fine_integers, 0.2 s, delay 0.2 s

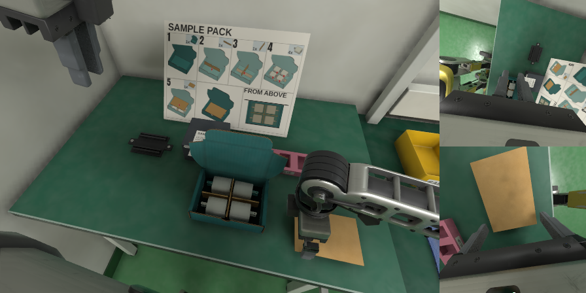R 323 -112 47, 1 -17 -99, -100 -9 0, 110. L 308 268 372, -1 21 -98, 100 9 1, 19. Base. Head 17 52. Camera 112 22 535, 59 18 -78, 30 -96 0
32282,-11214,4662,22332,-20353,1871,10976,30808,26825,37221,-20096,-22051,-2184,1926,0,0,0,2996,8993

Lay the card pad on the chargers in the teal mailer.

32280,-11419,3382,22346,-20361,1874,10976,30812,26821,37217,-20095,-22052,-2185,1926,-1,-1,0,2992,8993
